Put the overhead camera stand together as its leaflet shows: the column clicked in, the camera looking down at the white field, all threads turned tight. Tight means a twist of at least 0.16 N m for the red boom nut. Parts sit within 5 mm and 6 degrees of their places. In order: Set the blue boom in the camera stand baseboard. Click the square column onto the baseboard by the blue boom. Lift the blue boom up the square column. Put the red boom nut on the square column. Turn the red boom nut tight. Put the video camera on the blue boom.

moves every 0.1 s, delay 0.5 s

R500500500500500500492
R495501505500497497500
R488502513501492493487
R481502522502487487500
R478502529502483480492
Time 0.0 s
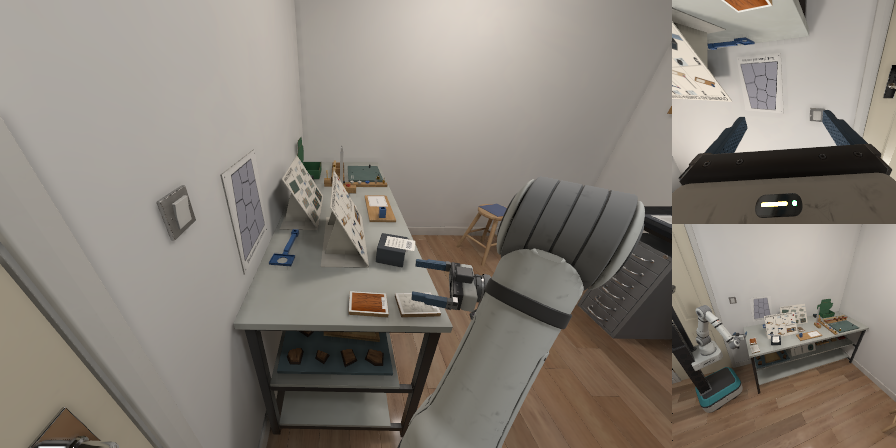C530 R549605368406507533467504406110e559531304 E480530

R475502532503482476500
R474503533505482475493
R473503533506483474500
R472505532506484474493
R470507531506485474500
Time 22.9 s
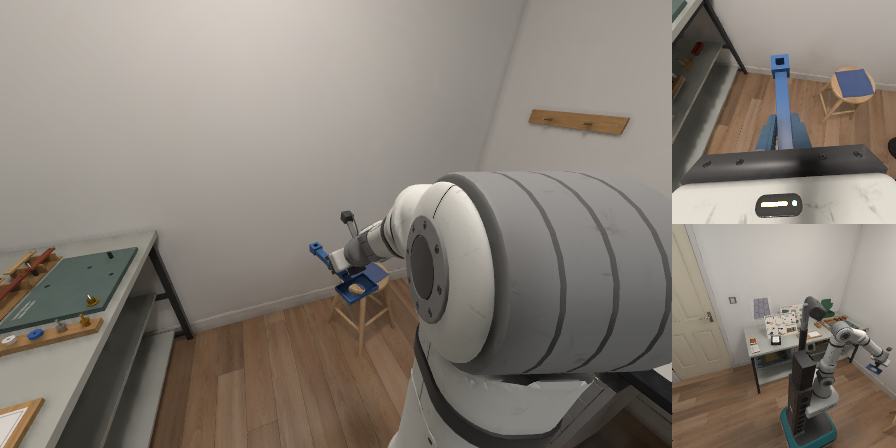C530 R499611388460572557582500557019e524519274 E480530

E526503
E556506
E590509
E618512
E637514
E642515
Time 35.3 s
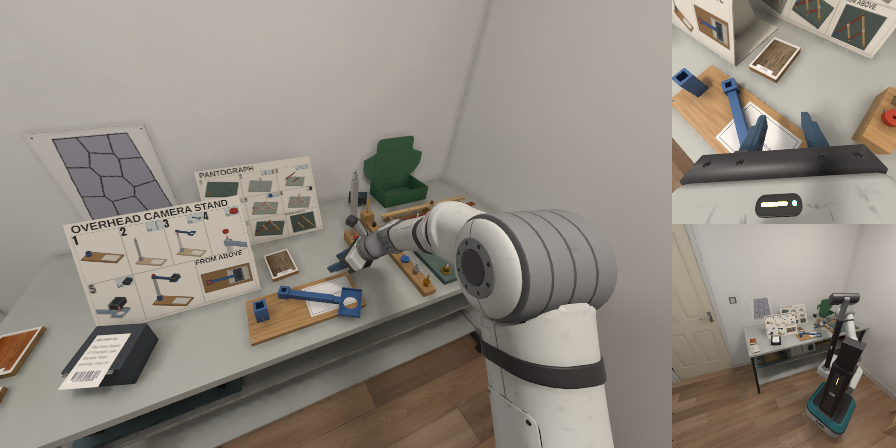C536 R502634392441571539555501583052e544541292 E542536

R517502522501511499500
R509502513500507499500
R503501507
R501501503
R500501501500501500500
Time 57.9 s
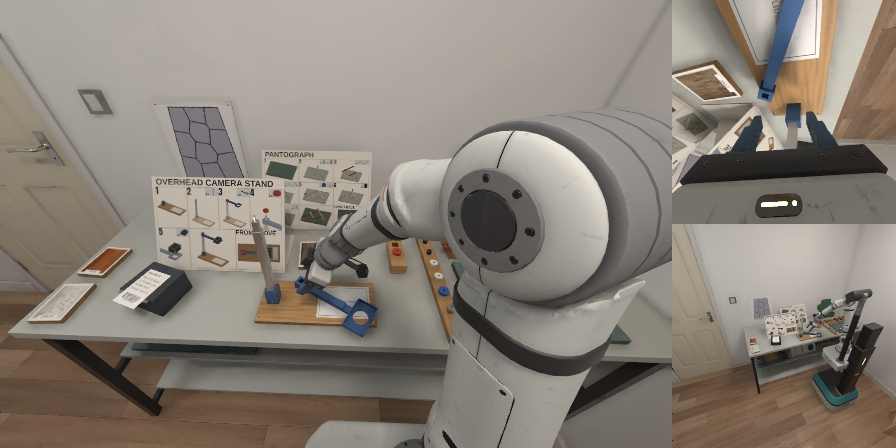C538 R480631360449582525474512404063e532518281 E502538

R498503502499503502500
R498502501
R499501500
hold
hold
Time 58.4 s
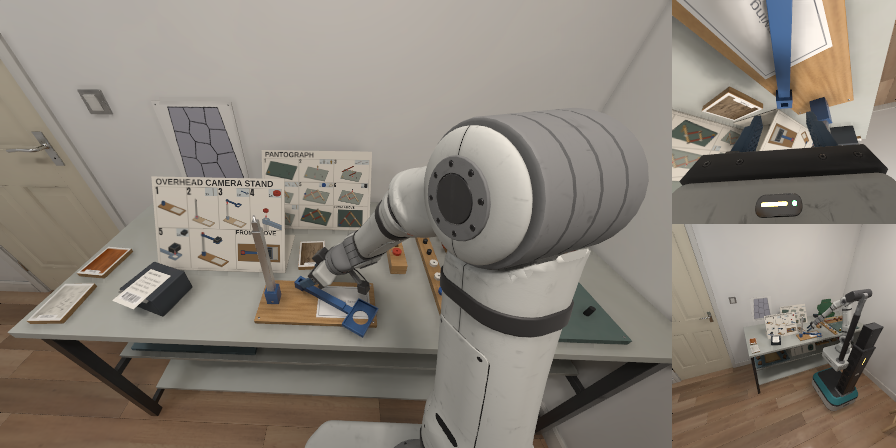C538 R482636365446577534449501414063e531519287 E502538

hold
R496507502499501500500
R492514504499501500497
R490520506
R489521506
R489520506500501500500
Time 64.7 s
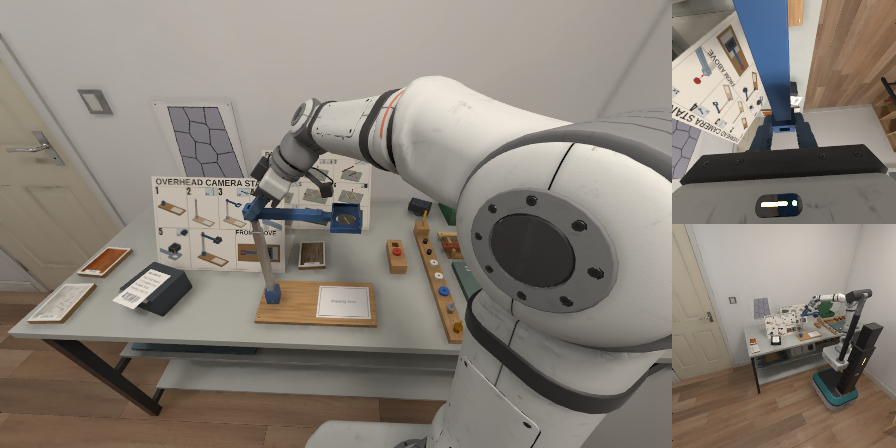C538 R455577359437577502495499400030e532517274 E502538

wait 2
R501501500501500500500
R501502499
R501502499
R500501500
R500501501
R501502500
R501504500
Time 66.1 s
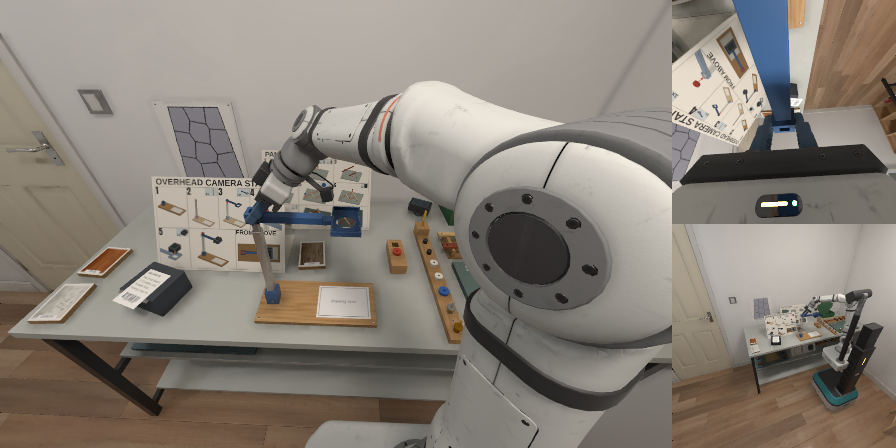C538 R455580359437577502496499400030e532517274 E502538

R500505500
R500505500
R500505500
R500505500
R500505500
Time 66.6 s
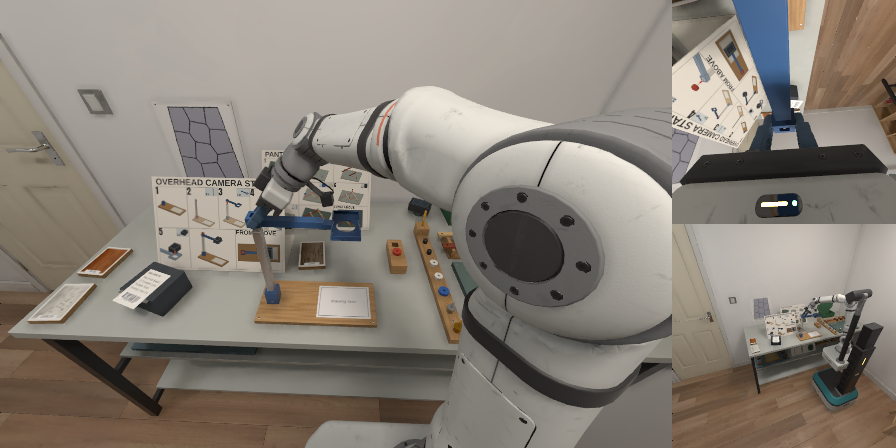C538 R455583359437577502496499400030e532517275 E502538

R500504500
hold
R500499500
hold
hold
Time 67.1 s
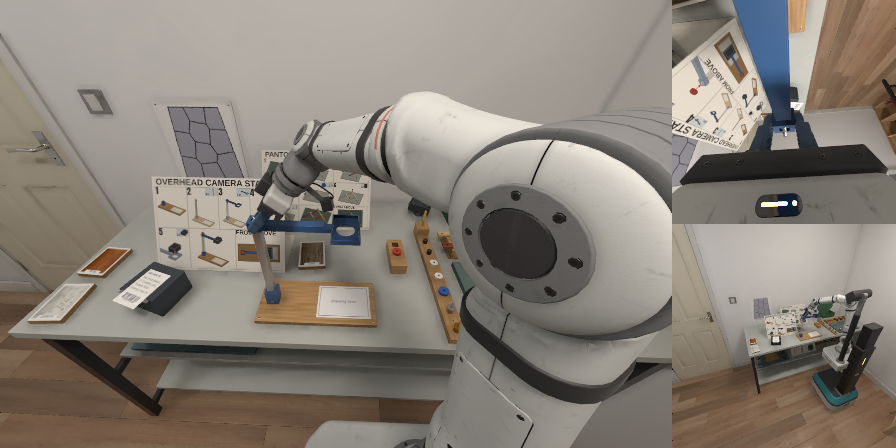C538 R455585359437577502496499400030e531517275 E502538

hold
hold
hold
R500500500500500500520
hold
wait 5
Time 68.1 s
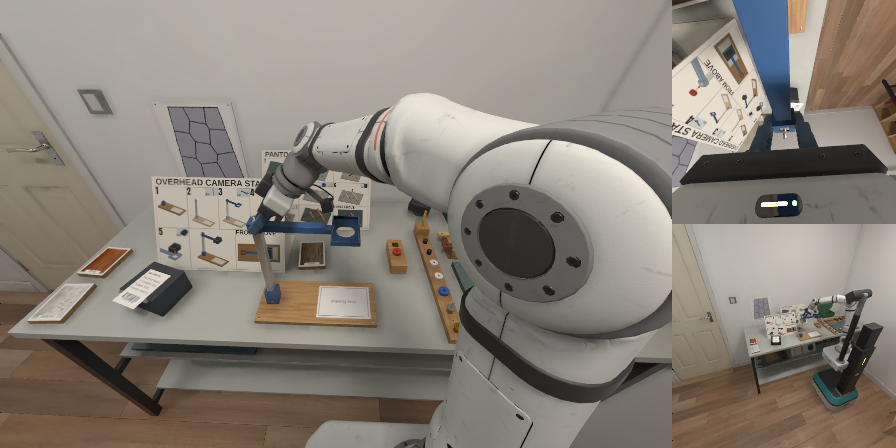C538 R455586359436577502496499400030e532517275 E502538

hold
R506491500
R512482500
R516477500501500500500
R519476502503498500504
R528478513511494499500
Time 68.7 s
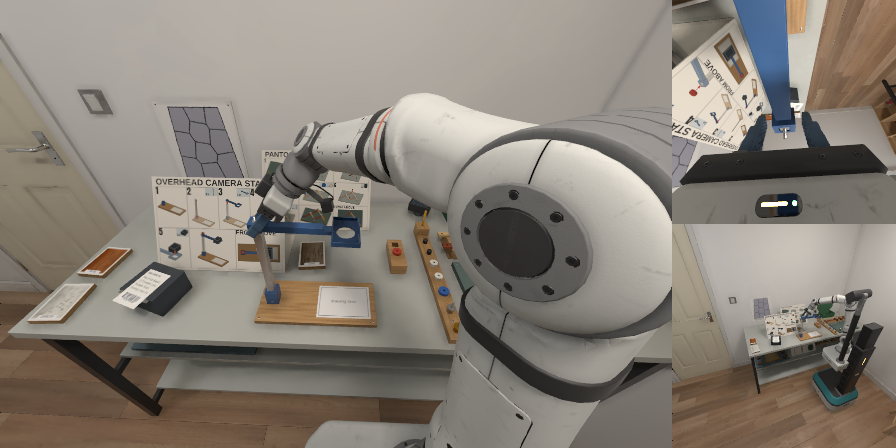C538 R455586359437577502496499400050e531517275 E502538

R537482525519489497506
R543487534526486495500
R547492539531483492503
R549499540534481488500
R549506538534480484503
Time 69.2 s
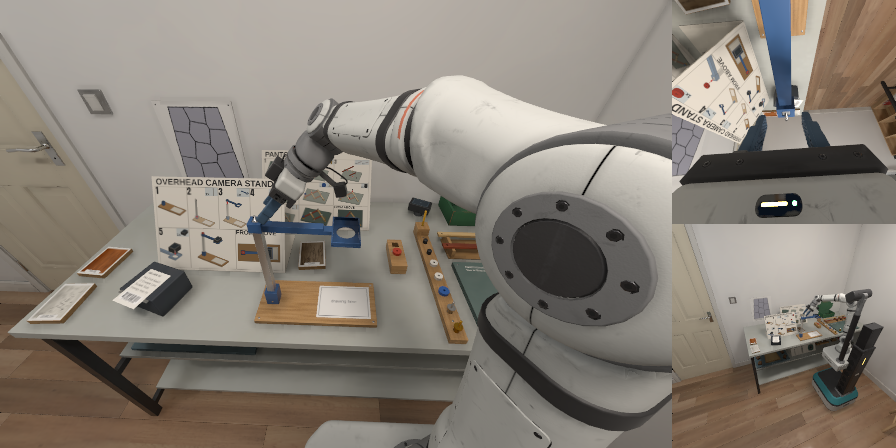C538 R465574361437577506500507400054e535516271 E502538

R548518533533479480500
R547529527532479476500
R546539520527478471500
R545545514520476466500
R543548511511474463500
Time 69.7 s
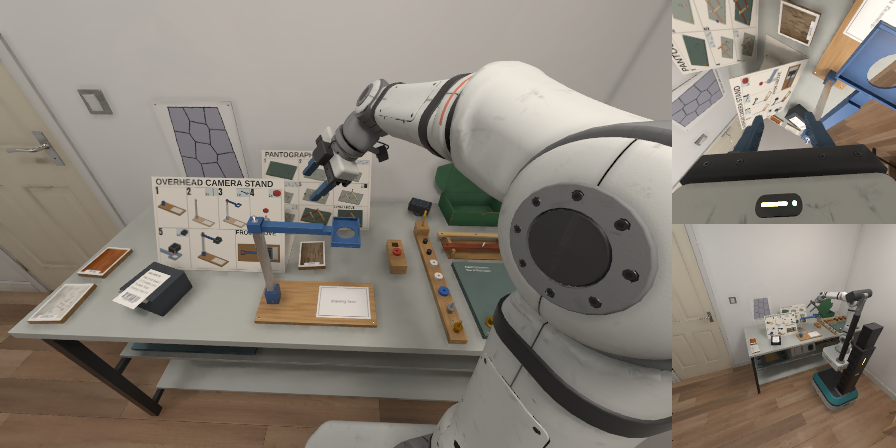C538 R488571379443577527531551420062e537516271 E502538

R543549509504473462500
R543549508497472466500
R542549508490472471500
R542549508486472476500
R541548508483472482500
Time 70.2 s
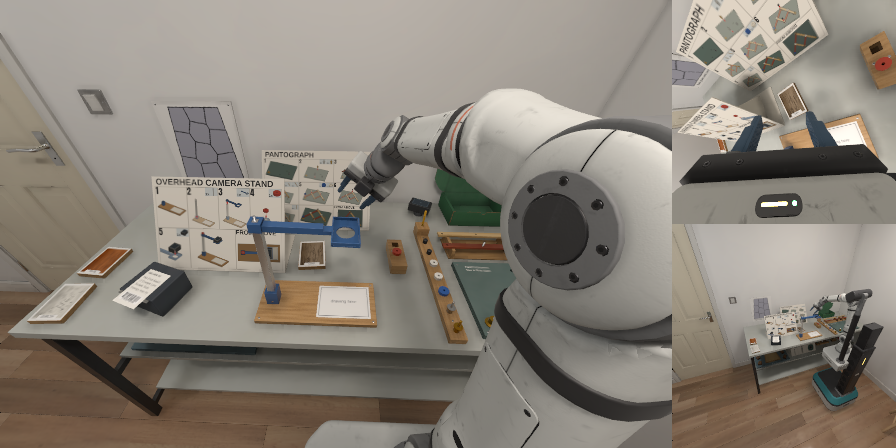C538 R515592391471585545588542478062e538516275 E502538

R538544507483476489500
R534541508485481494500
R526532506489489498500
R518523504493497500500
R510513502496500500500
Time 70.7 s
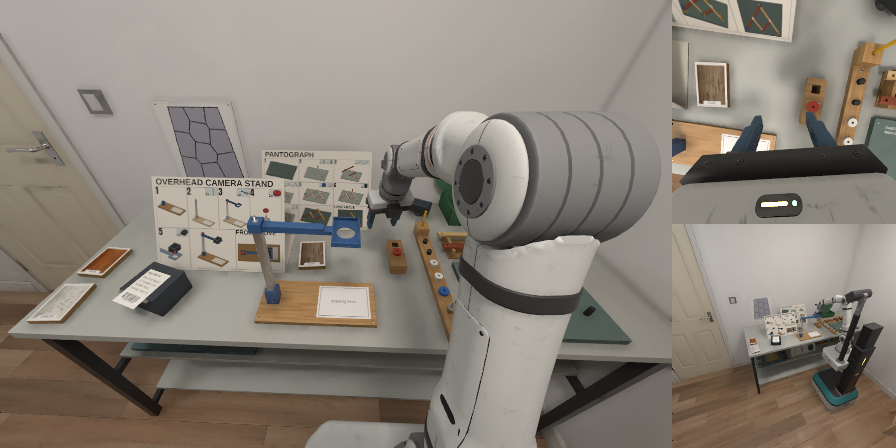C538 R538618395498598520596496529062e539523298 E502538

R505508501
R502504501
R501502500
hold
R500500500499500500500
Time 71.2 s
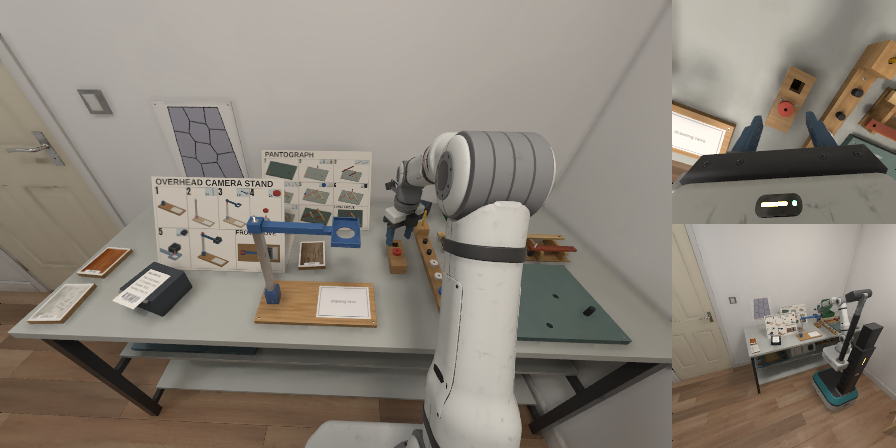C538 R551634398499600501589500546062e543532314 E502538

hold
hold
hold
hold
R500500500
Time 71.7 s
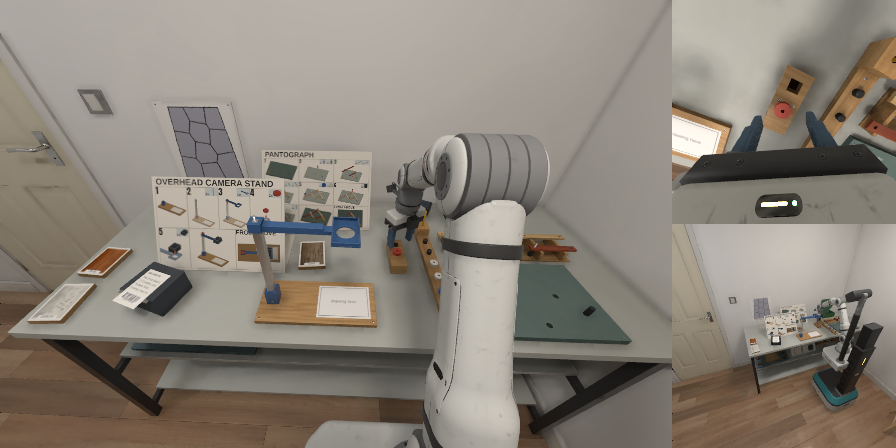C538 R551635398500600500589500546062e544532315 E502538

R500504500
R499513499
R498519499501500499490
R498521499
R499519499500500500485
R500513500
R500506500
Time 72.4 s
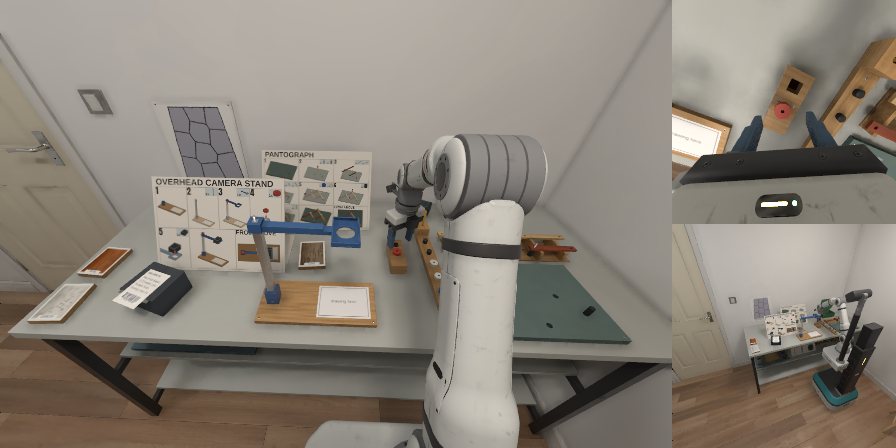C538 R551636398500600500589500546062e544533317 E502538

R500502500
hold
hold
hold
R500500500500500500460
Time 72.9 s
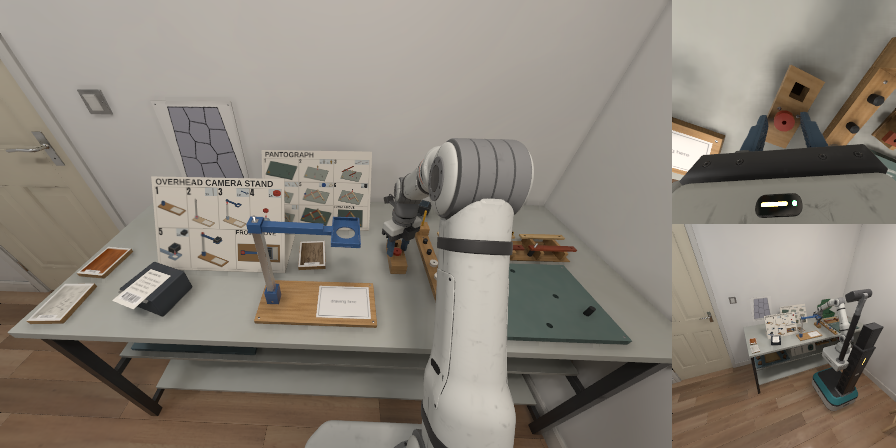C538 R551646398500600500589500546046e544535319 E502538

R500500500500500500460
R500500500500500500460
R500499500500500500460
R500499500500500500467
hold
R500500499
hold
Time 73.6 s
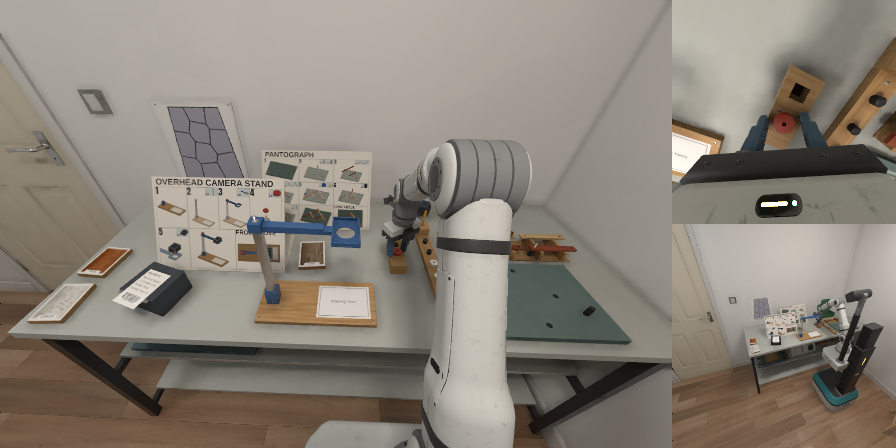C538 R551646398500600500589500546041e544535320 E502538

hold
hold
hold
hold
R500489500
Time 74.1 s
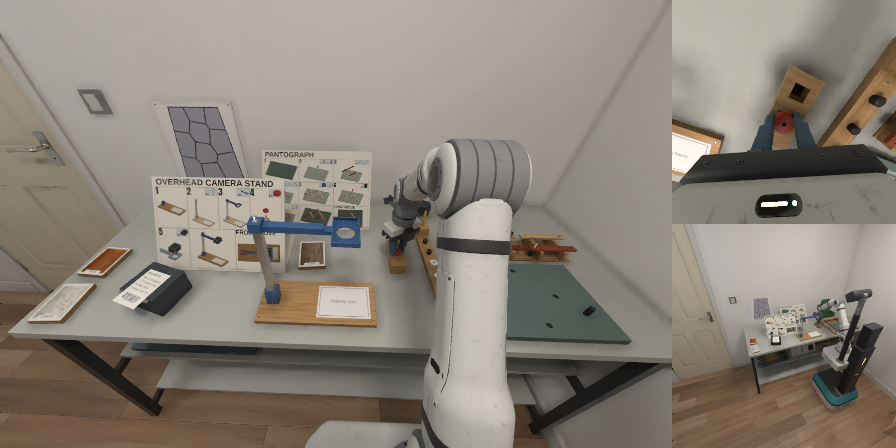C538 R551646398500600500589500546027e544535320 E502538

R500479500
R496474499500496500500
R489473498500491500500
R478468496500482500500
R468462495500472500500
R462457494500464500500
R460455493500460500500
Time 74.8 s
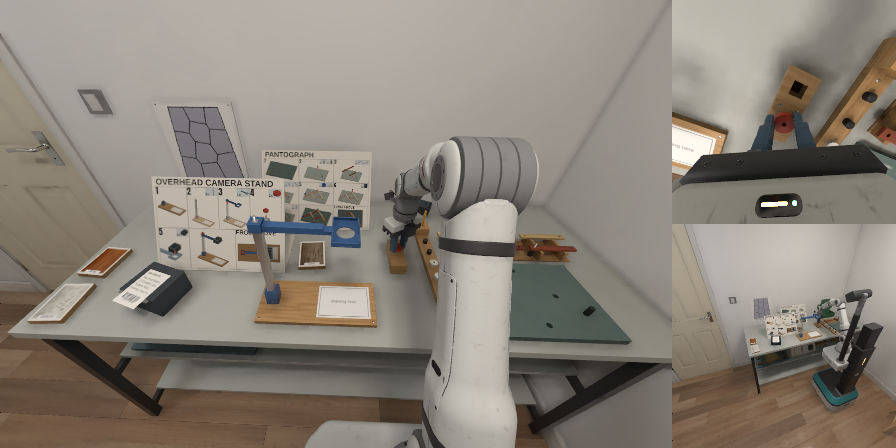C538 R550639398500600500587500548027e543533317 E502538

R460454491500456500500
R460455490500453500500
R460456488499452500500
R459457487499450500500
R458459485500449500500
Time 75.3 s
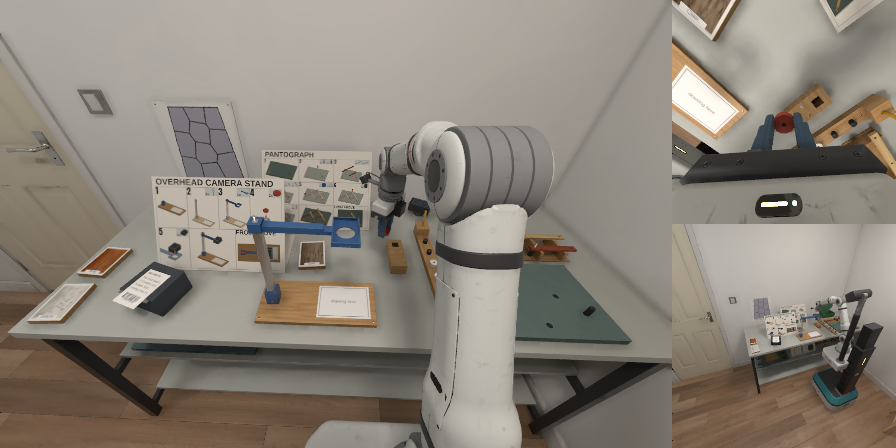C538 R535620396500600501556499583027e538528309 E502538

R457461482500449500500
R455463480500449500500
R454466478500450500500
R453470476500452500500
R452473474499453501500
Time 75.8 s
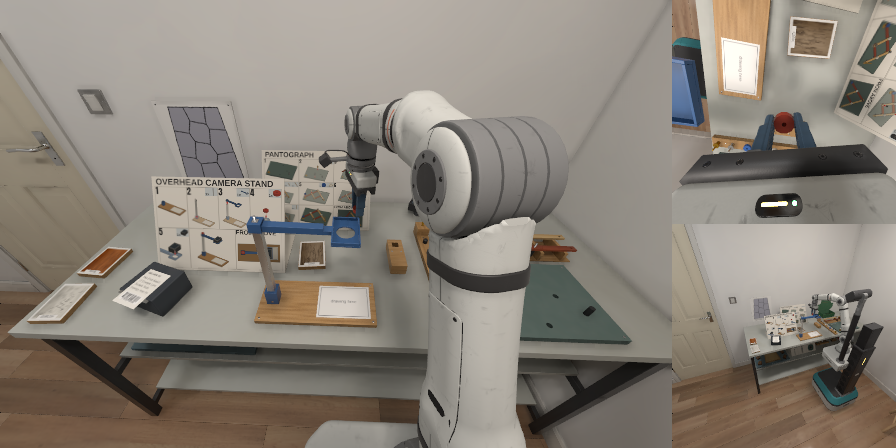C538 R510594389500600501460500592027e531523297 E502538

R451477473499456501500
R451481472500459500500
R452485471500464500500
R455490472499470500500
R465496478499481501500
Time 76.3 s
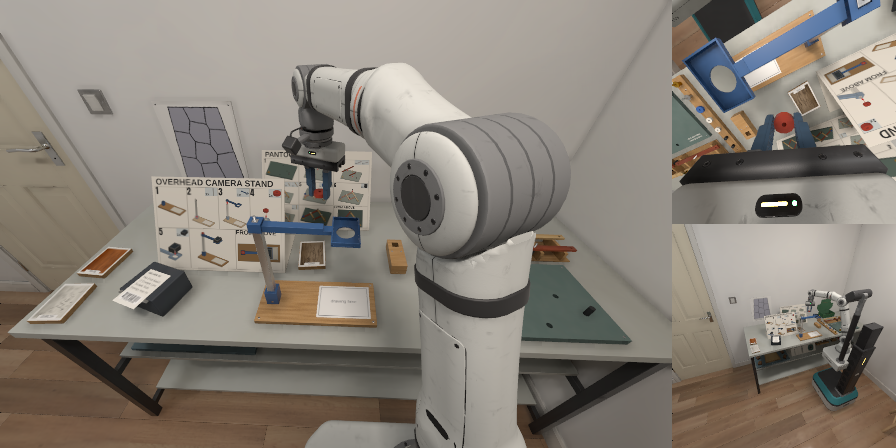C538 R485576376500600500402500522027e524521291 E502538

R475499484500492501500
R485501490500498501500
R492502494
R496503498
hold
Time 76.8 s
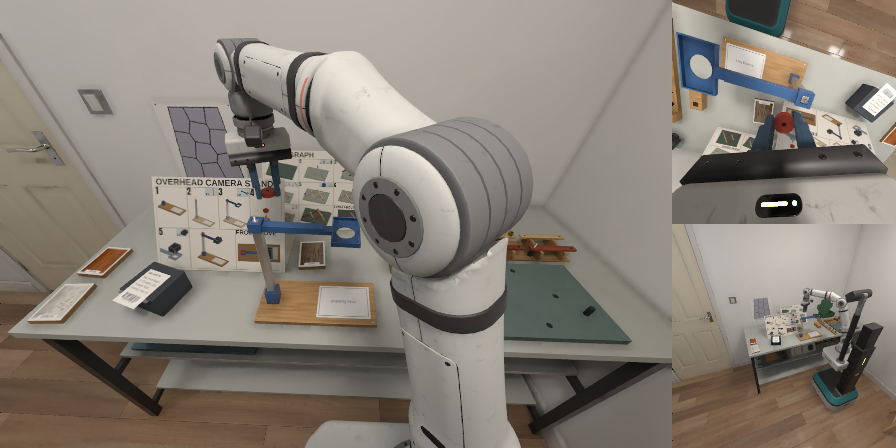C538 R461569362500600500407500463027e517522288 E502538

R500501500
hold
hold
hold
R500508499500500499500
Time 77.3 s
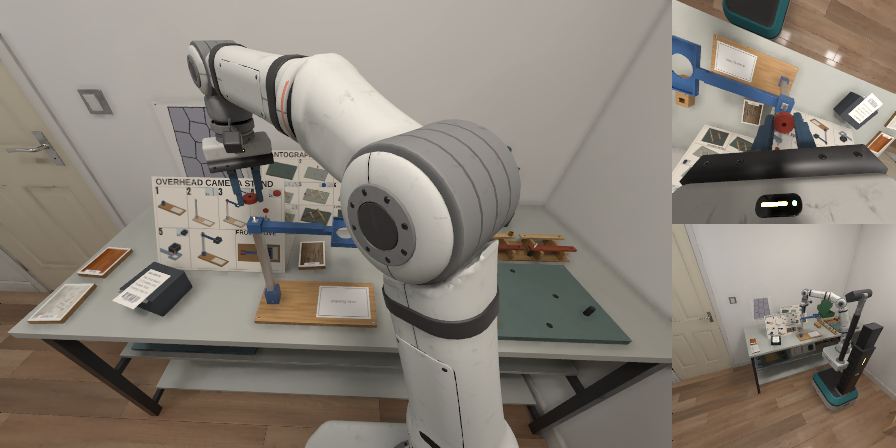C538 R456570359499600500408499461027e516522287 E502538

R500515499
R499515499
R500511499499500500500
R500506500
R500503501
R500501500
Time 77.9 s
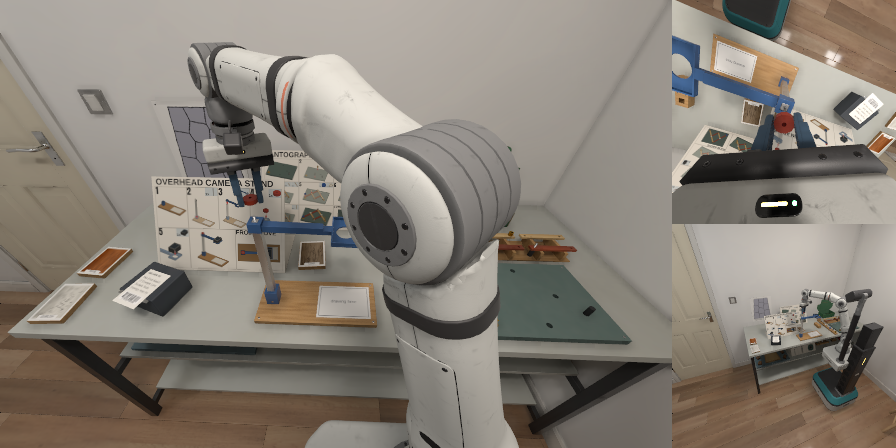C538 R456572358500600500408500461027e516522287 E502538

hold
hold
hold
hold
R500500500
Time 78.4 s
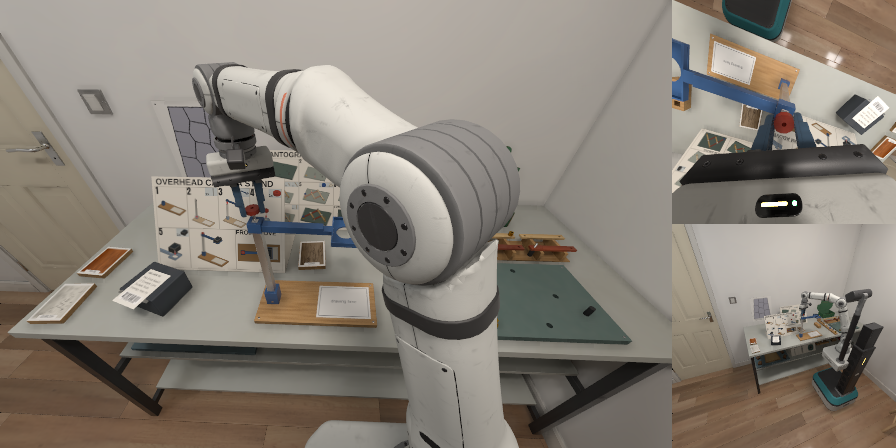C538 R456577358500600499408500461027e516522287 E502538

R500501500
R500503500
R500504500
R500504500
R500504500
R500505500
R500504500
R500504500
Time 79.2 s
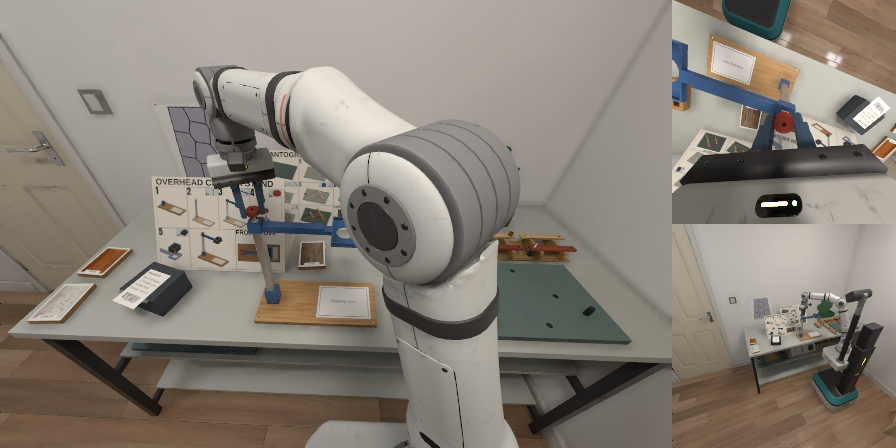C538 R456578358500600499408500461027e516522287 E502538

R500504500
R500504500
hold
R500500500
hold
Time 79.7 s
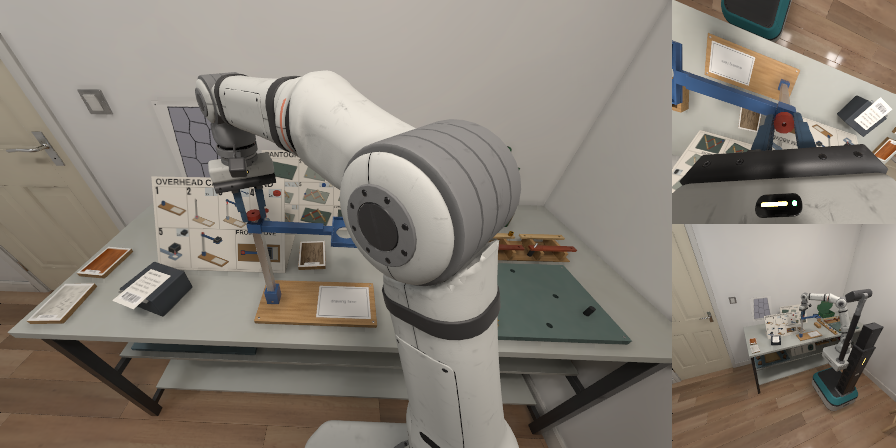C538 R456580358500600499408500461027e516522287 E502538

hold
hold
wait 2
R500500501500511500500
R500500501500525500500
R500500500500539500500
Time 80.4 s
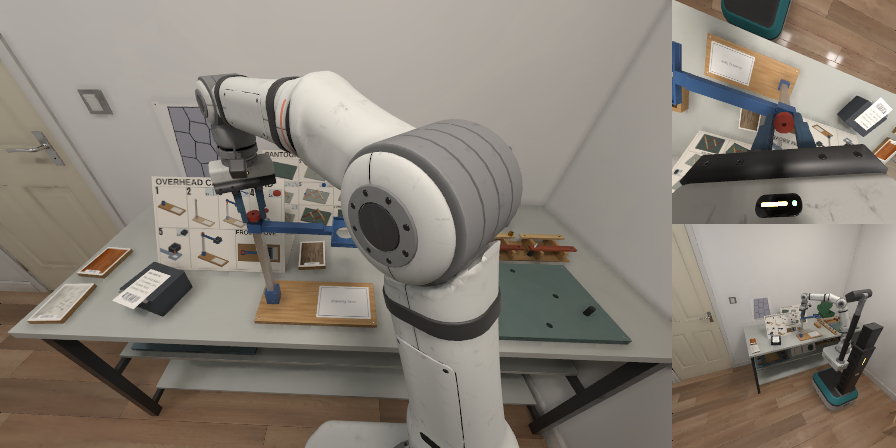C538 R456580358500600499408500461027e516522287 E502538

R500500500500549499500
R500500501500553499500
R501501500500554499500
R501501500500555499500
R501501500500555499500
R501501500500554499500
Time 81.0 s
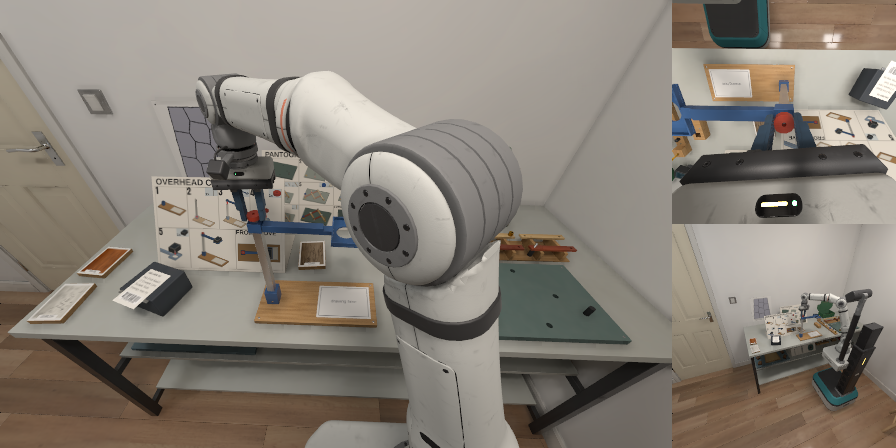C538 R456580358500600499401500514027e516522287 E502538

R502501500500554499500
R502501500499555499500
R502501499499555499500
R502501499499554499500
R502501499499554499500
